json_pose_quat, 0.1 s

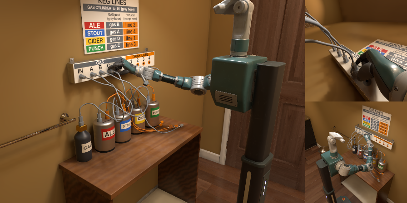R 679 233 451, 61 75 -26, -21 47 86, 5, tips 19 34 123, 16 64 125, 7 45 63, -10 43 55, -22 42 50. Base. Camera -443 1031 727, 67 -67 -32, -71 -71 1
{"arm": {"position": [0.679, 0.233, 0.451], "rotation": [0.335, 0.082, 0.790, 0.507], "gripper": 0.005, "thumb": [0.019, 0.034, 0.123], "index": [0.016, 0.064, 0.125], "middle": [0.007, 0.045, 0.063], "ring": [-0.010, 0.043, 0.055], "little": [-0.022, 0.042, 0.050]}, "base": [0.000, 0.000, 0.000]}

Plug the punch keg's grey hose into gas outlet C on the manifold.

{"arm": {"position": [0.676, 0.233, 0.451], "rotation": [0.337, 0.084, 0.790, 0.505], "gripper": 0.008, "thumb": [0.018, 0.031, 0.123], "index": [0.016, 0.065, 0.124], "middle": [0.007, 0.045, 0.062], "ring": [-0.011, 0.043, 0.055], "little": [-0.022, 0.042, 0.051]}}
